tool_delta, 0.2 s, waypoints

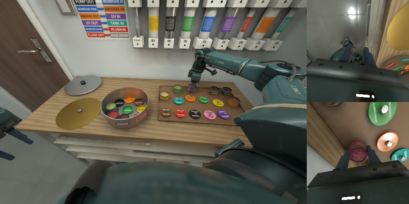R 254 401 548, 0 100 0, -35 0 -94, 50. L -393 303 119, 1 100 0, 32 0 95, 36. Base. Head -26 44. Camera 1252, 0 70 72, 100 0 0

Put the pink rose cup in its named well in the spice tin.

R500501482500500500490 B500500500
